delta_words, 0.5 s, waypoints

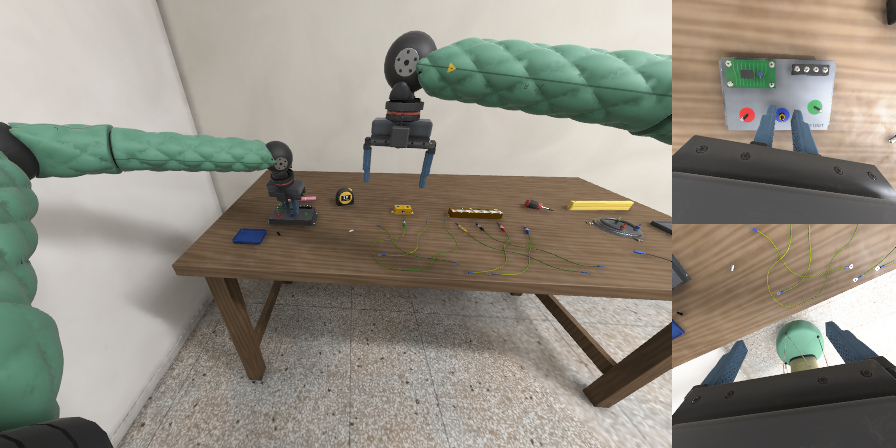R 129 181 476, 0 100 0, 96 0 -27, 110. L -154 380 693, 7 97 25, 96 0 -27, 22. Camera 1226, 0 53 85, 100 0 0

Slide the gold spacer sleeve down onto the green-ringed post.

R right 0 tipaway 0 L down 3 close 22
